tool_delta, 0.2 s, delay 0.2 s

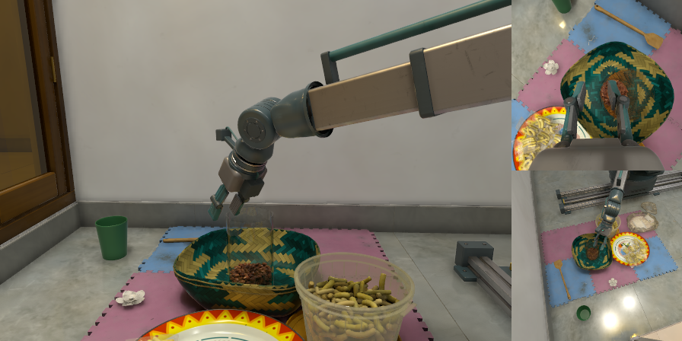R -64 253 747, -35 81 47, 80 0 59, 38. Camera 450, 0 23 97, 100 1 0

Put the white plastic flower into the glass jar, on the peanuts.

R538414528502501497526
